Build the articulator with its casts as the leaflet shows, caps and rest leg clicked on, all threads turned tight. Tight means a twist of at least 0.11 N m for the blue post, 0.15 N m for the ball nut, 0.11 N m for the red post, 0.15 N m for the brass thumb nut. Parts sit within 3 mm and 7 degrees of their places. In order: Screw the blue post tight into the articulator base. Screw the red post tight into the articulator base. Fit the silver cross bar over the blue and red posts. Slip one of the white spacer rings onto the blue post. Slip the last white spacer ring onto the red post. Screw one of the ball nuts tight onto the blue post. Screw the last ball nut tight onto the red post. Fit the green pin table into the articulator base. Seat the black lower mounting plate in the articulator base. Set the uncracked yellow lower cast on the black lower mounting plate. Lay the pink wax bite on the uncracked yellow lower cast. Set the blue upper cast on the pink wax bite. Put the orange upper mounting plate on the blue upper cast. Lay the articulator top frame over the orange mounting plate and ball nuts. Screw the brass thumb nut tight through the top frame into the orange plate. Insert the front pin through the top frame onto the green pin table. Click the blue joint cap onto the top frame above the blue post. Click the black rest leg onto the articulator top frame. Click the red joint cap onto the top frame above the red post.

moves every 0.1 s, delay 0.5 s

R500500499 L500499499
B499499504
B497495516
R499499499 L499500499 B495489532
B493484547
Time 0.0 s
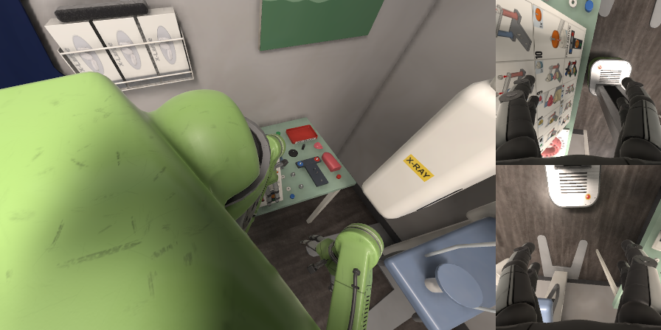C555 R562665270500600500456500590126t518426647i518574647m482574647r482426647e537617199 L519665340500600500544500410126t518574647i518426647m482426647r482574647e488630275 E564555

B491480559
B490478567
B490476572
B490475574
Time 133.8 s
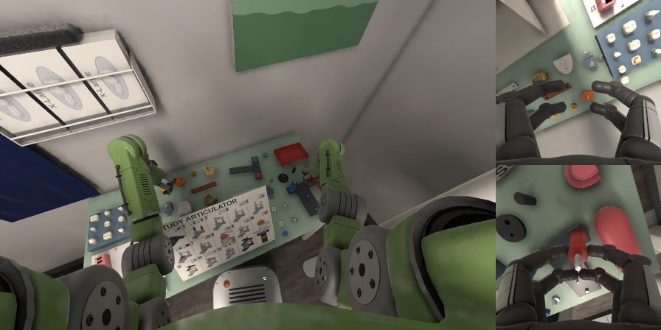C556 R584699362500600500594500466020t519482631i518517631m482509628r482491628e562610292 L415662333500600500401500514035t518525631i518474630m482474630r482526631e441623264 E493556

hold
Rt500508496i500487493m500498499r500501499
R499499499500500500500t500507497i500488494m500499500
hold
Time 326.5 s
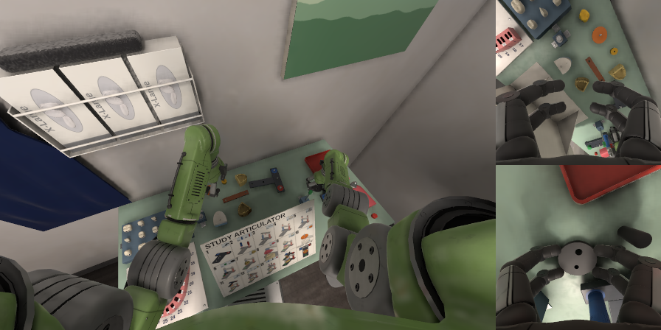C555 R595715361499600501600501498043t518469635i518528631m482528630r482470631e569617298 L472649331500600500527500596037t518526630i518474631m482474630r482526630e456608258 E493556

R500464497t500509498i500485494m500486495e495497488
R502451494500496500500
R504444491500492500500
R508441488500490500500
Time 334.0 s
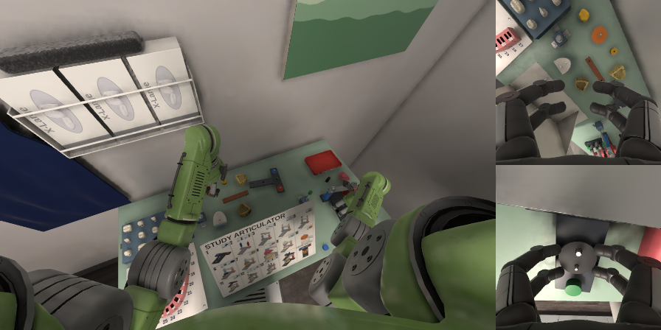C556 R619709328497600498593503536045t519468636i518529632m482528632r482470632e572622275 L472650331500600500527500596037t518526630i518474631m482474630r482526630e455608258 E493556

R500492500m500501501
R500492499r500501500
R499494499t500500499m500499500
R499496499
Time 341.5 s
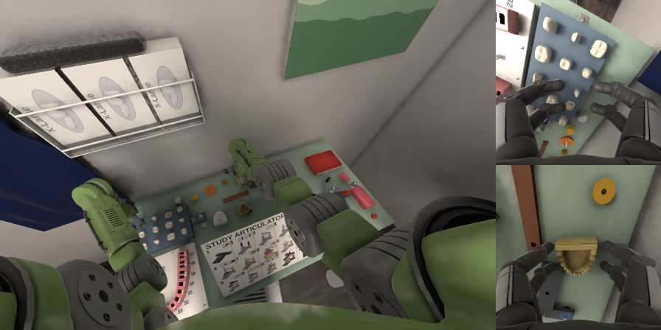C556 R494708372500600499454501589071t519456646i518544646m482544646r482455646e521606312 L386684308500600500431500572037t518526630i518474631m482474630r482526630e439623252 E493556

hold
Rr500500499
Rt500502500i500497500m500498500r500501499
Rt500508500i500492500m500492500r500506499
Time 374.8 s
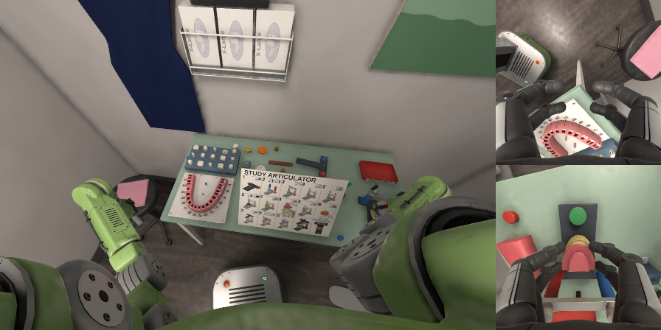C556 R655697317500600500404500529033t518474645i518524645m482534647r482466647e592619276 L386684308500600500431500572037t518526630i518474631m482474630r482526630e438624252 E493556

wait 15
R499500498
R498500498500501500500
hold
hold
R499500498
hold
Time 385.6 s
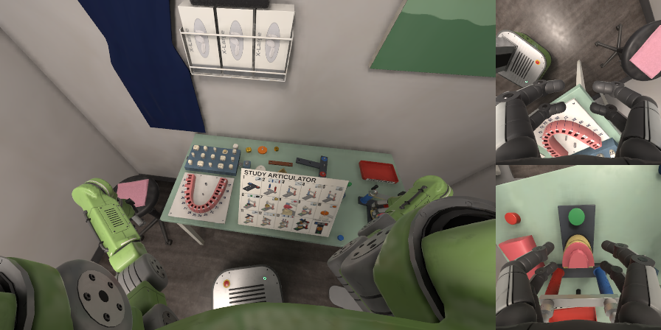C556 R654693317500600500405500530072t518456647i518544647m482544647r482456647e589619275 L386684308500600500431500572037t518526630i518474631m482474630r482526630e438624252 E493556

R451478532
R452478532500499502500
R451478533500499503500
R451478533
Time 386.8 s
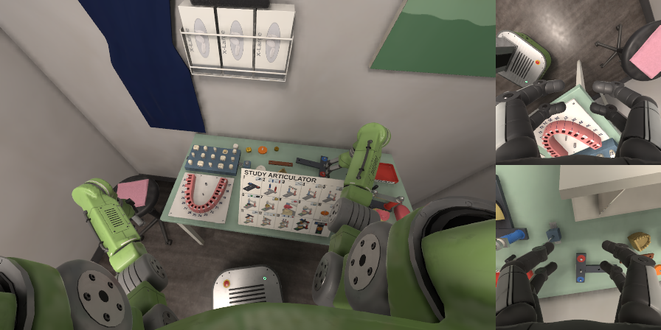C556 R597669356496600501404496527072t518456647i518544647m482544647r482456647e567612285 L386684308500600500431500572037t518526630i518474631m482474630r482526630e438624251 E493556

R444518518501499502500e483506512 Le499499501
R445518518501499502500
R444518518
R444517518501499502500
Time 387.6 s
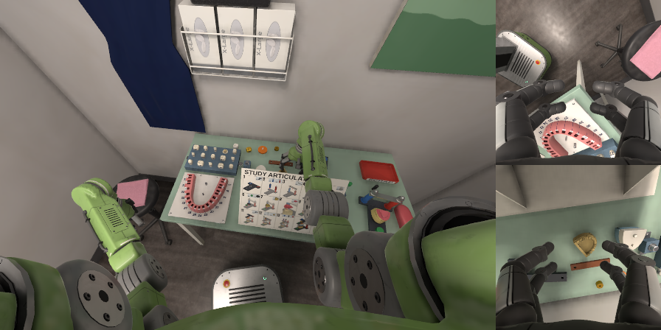C556 R550683373491600502403491524072t518456647i518544647m482544647r482456647e552615295 L386684308500600500431500572037t518526630i518474631m482474630r482526630e438623251 E493556

R475508507
R485505503501500501500
R494502501
hold
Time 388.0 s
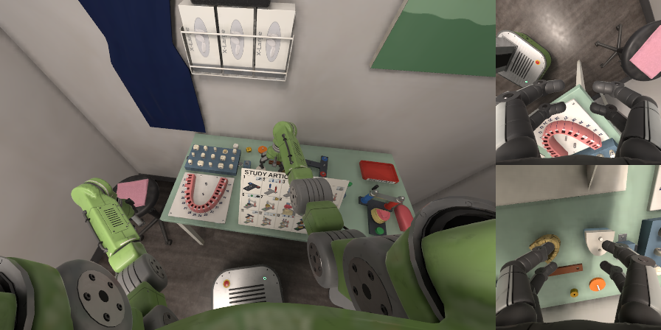C556 R528691380489599501403489523072t518456647i518544647m482544647r482456647e543612304 L386684308500600500431500572037t518526630i518474631m482474630r482526630e438623251 E493556

hold
hold
hold
hold
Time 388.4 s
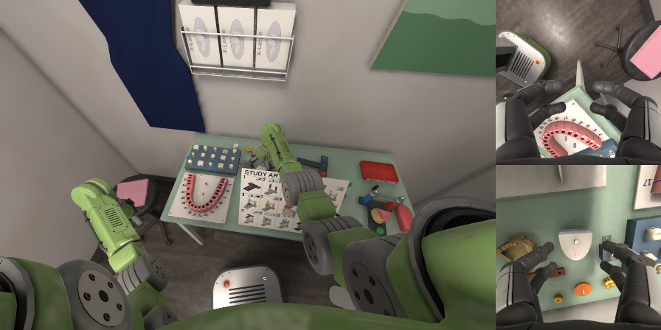C556 R520694383489599503403488523072t518456647i518544647m482544647r482456647e540611307 L386684308500600500431500572037t518526630i518474631m482474630r482526630e439623251 E493556

hold
hold
hold
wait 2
R502504496
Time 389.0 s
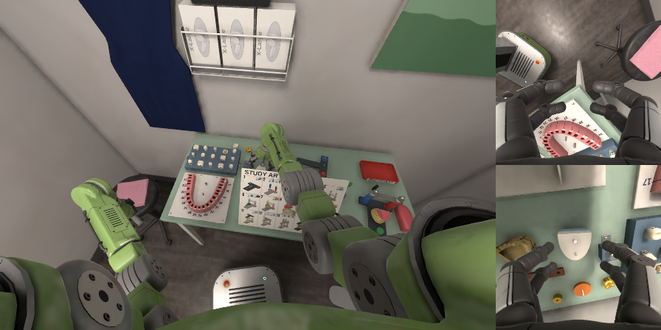C556 R520694383488599503403488523072t518456647i518544647m482544647r482456647e540611307 L386684308500600500431500572037t518526630i518474631m482474630r482526630e438623251 E493556

R502511493
R501520493
R500524496
R501520499
R501513499
R501505499
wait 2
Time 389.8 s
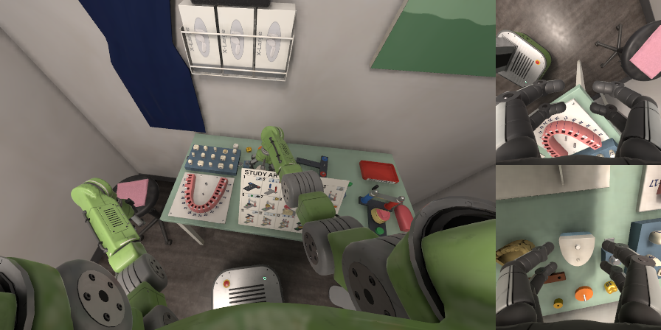C556 R520700381488599503403488523072t518456647i518544647m482544647r482456647e540613308 L386684308500600500431500572037t518526630i518474631m482474630r482526630e438623251 E493556

hold
Rt500503500i500497500m500497500r500503500
R500500499t500509500i500492500m500492500r500508500
Rt500512500i500488500m500488500r500512500
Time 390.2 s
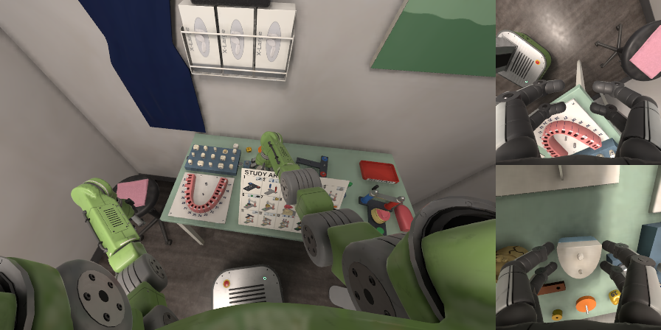C556 R520705381488599503403488523072t518456647i518544647m482544647r482456647e540613309 L386684308500600500431500572037t518526630i518474631m482474630r482526630e438623251 E493556

Rt500512500i500488500m500488500r500512500
Rt500499500i500501500m500488500r500512500
Rt500506499i500490499m500493499r500507499
Rt500514497i500478495m500486496r500514496
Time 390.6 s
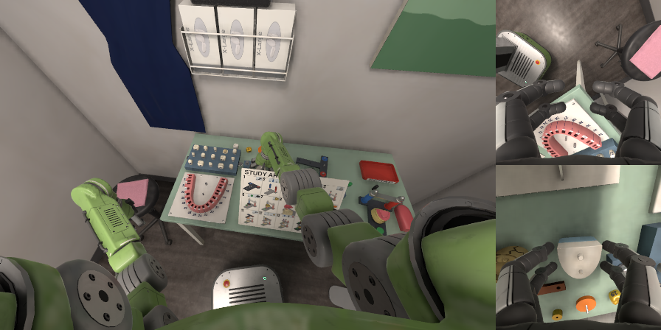C556 R520705381488599503403488523069t518457647i518543647m482543647r482457647e540613309 L386684308500600500431500572037t518526630i518474631m482474630r482526630e438623251 E493556

Rt500521495i500470492m500479493r500521493
R501498499r500520493
R501493499m500482494r500519494
R503486499500501500500t500520495r500518494
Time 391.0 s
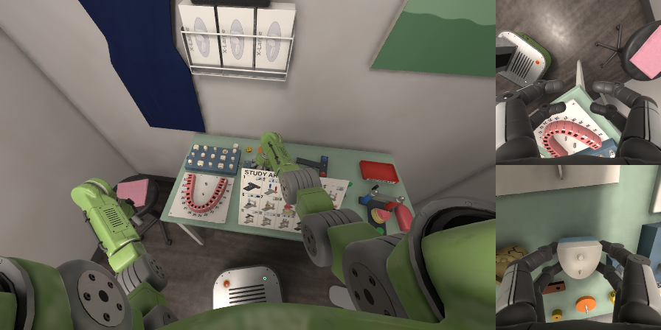C556 R520705381488599503403488523059t518463647i518538647m482530647r482471647e539613309 L386684308500600500431500572037t518526630i518474631m482474630r482526630e438623251 E493556

R512478499500506500500
R524473498499513500500
R541473497497522499500
R553476497496530499500
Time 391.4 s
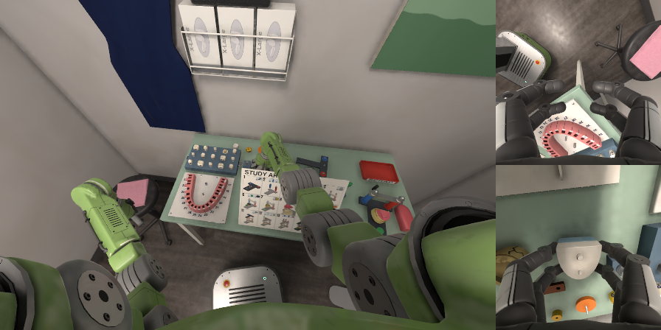C556 R520705381488599503403488523055t518465647i518536646m482528646r482473646e540613308 L386684308500600500431500572037t518526630i518474631m482474630r482526630e438623251 E493556

R560480496496534498500
R562482495496535498500
R562483493496535498500
R562482491497535498500
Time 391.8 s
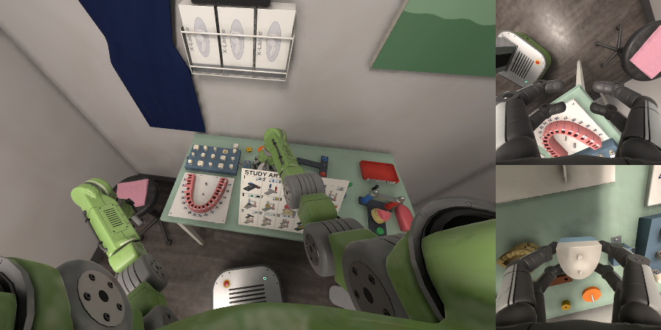C556 R527696381489599503407489535055t518465647i518536646m482528645r482473645e544613304 L386684308500600500431500572037t518526630i518474631m482474630r482526630e439623251 E493556

R561482489497535497500e522494495
R560481487497536497500e521494495
R559481484498536497500
R559481481498535497500
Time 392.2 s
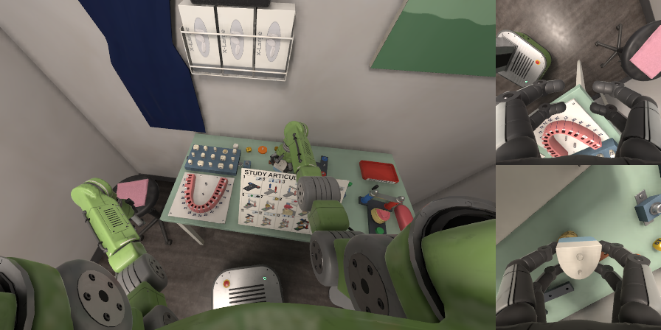C556 R552688379492600502435493575055t518465647i518536646m482527645r482473645e554610302 L386684308500600500431500572037t518526630i518474631m482474630r482526630e438623251 E493556

R557482477498535497500
R556481476499535497500
R554482472499535497500
R553482469500535497500
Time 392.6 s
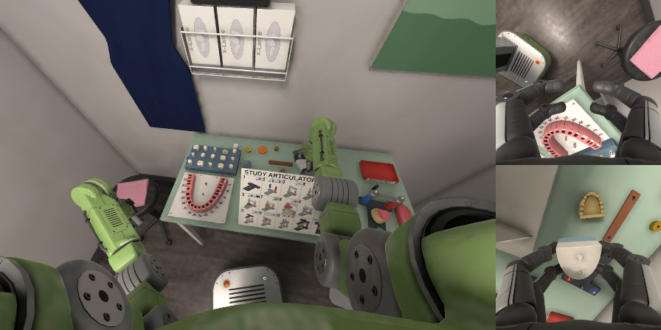C556 R577681375496600501481498598055t518465647i518536646m482527645r482473645e563608299 L386684308500600500431500572037t518526630i518474631m482474630r482526630e438623251 E493556

R551485465500535496500
R550489463500535496500
R549494460500535497500
R548497458501535497500
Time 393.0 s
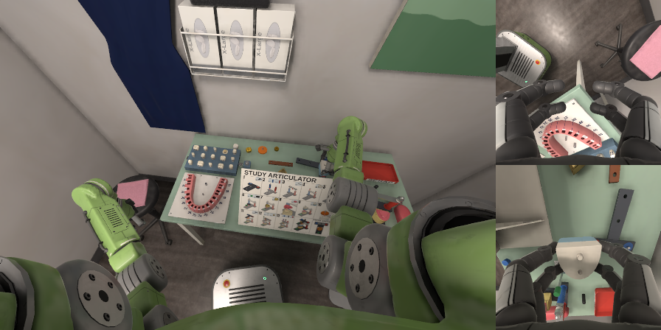C556 R601674365500600500531500595055t518465647i518536646m482527645r482473645e571605294 L386684308500600500431500572037t518526630i518474631m482474630r482526630e438623251 E493556

R546500456501535496500
R544502456501534496500
R540514457502534496500
R536525461503534496500e511514486 Le500499501
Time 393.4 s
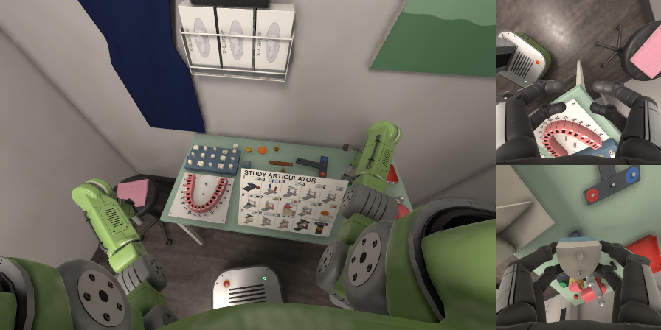C556 R623669351504600499574497567055t518465647i518536646m482527645r482473645e577603287 L386684308500600500431500572037t518526630i518474631m482474630r482526630e438623251 E493556

R529529466502530496500
R523525473502524497500
R516518483501516498500
R508512490501509498500
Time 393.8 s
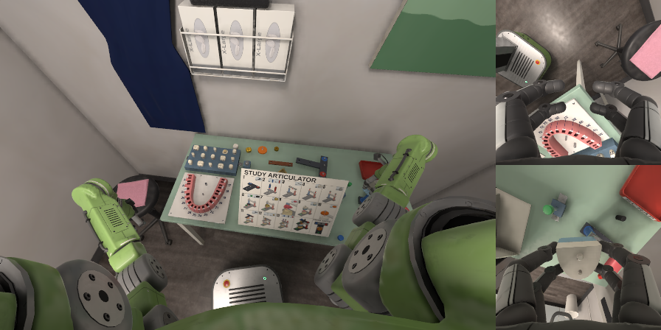C556 R643670333508600498597493522055t518465647i518536646m482527645r482473645e583603280 L386684308500600500431500572037t518526630i518474631m482474630r482526630e438623251 E493556

R503505496500504498500
R499500498500501499500
hold
Rm500483495r500517495
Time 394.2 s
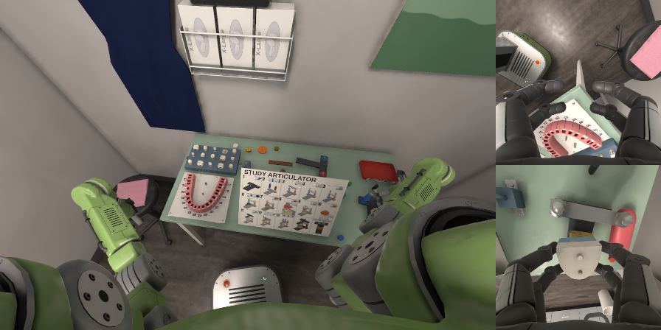C556 R655681320510599497598489482055t518465647i518536646m482527645r482473645e587607276 L386683308500600500431500572037t518526630i518474631m482474630r482526630e438622252 E493556

hold
hold
hold
hold
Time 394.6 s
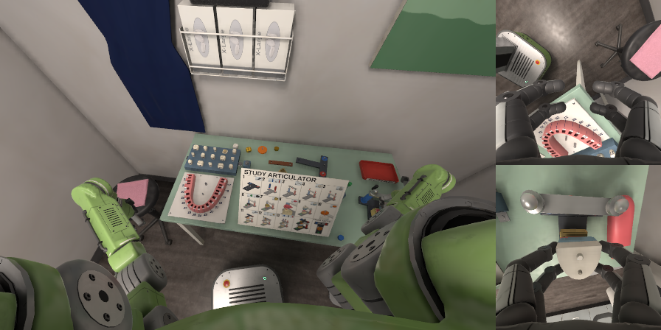C556 R656684318512599497596488476055t518465647i518536646m482527645r482473645e587608276 L386684308500600500431500572037t518526630i518474631m482474630r482526630e438622251 E493556

hold
R498498499
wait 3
R499499499501500500500
R498501499502500501500
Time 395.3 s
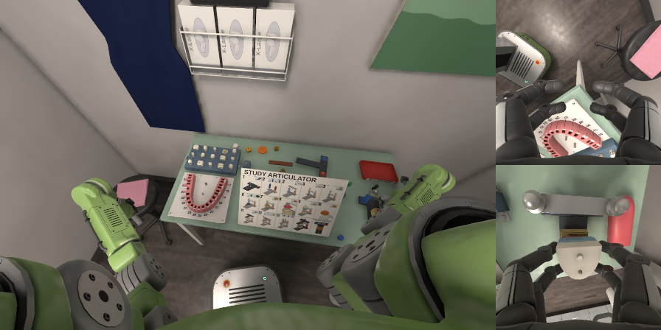C556 R656684318512599497596488476055t518465647i518536646m482527645r482473645e587608276 L386684308500600500431500572037t518526630i518474631m482474630r482526630e438622251 E493556

R498503499
R499504499501499501500
R499504499
R499504499
R499504499
R499504499
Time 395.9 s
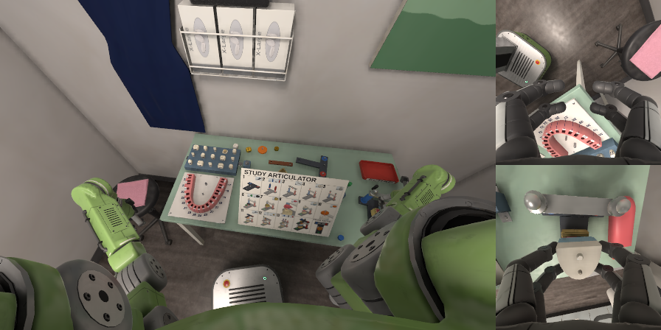C556 R656684318511599499596489476055t518465647i518536646m482527645r482473645e587609275 L386684308500600500431500572037t518526630i518474631m482474630r482526630e438622251 E493556

R499504499
hold
hold
hold
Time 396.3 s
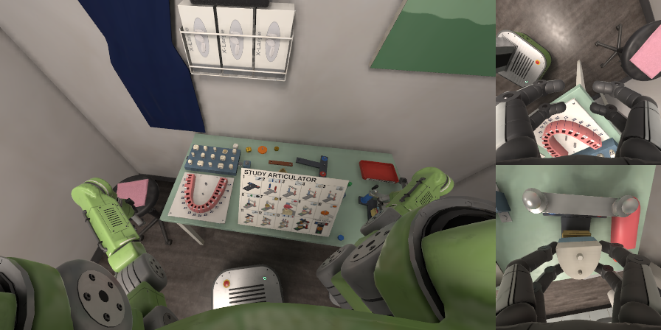C556 R656687318510599499597490477055t518465647i518536646m482527645r482473645e587609275 L386684308500600500431500572037t518526630i518474631m482474630r482526630e438622252 E493556

Rt500516496i500478495m500487497r500513497
Rt500505499i500492499m500496499r500504499
Rt500499500i500501500m500501500r500499500
Rt500499500i500501500m500501500r500499500
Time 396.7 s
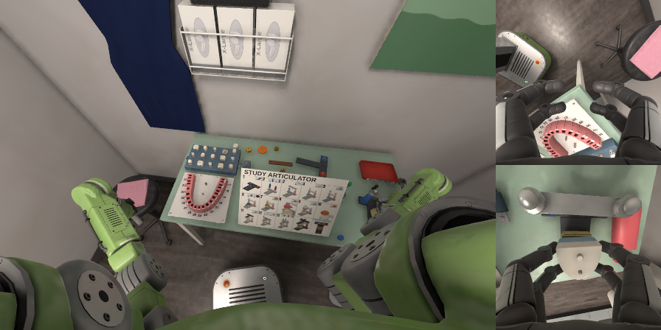C556 R656688319511599499597489477055t518465646i518536646m482528645r482473645e587610276 L386684309500600500431500572037t518526630i518474631m482474630r482526630e438622252 E493556

Rt500498500i500501500m500501500r500498500
R499499499t500498500i500502500m500502500r500498500
R499493499t500494500i500505500m500507500r500493500
R499485499t500494500i500508500m500514501r500488501
R497473500500499500500t500497500i500505500m500511501r500489501
R491463502500496500500i500501500r500492500
R477458509499486501500i500498500r500496500
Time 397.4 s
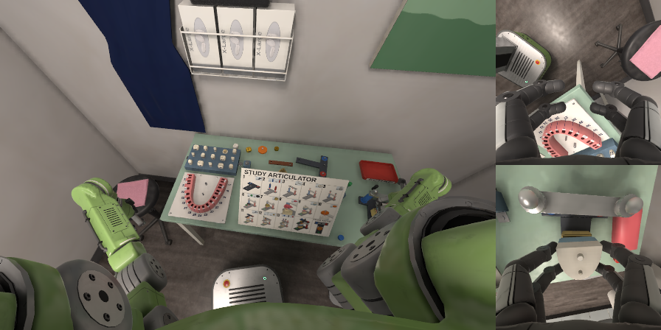C556 R656688319510599499597490477060t519462646i518539646m482530646r482471646e587610276 L386684309500600500431500572037t518526630i518474631m482474630r482526630e438622252 E493556

R462458515497476502500
R453459518496470502500
R451460519497468502500e476491499
R451461519497468502500e479499500 Le500499500
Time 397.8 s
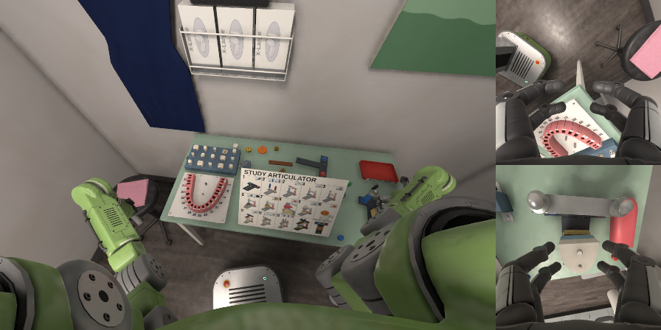C556 R655681319510599499597490478072t519457646i518545646m482542647r482460647e585607274 L386683308500600500431500572037t518526630i518474631m482474630r482526630e438622252 E493556

R451461519497468503500
R451462519497468503500
R451463520498468503500
R447475521498468503500e492489503 Le500504500
